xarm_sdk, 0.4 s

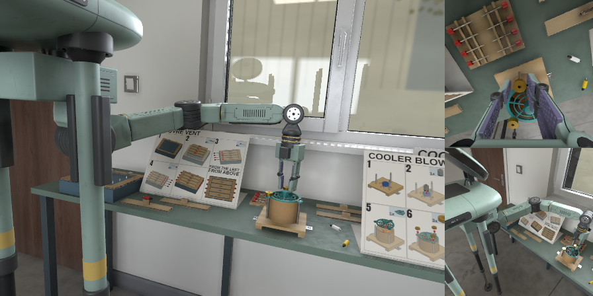R 613 -483 853, 0 0 -100, -37 -93 0, 30. Base. Camera -302 -538 1114, 94 30 -16, 32 -95 6
arm.set_servo_cartesian([613.3, -482.9, 853.0, 179.9, -0.2, -21.7])
arm.set_gripper_position(216)
base.move(0.0, 0.0, 0.0)

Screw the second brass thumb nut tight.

arm.set_servo_cartesian([613.2, -482.9, 852.8, 179.9, 0.0, 33.6])
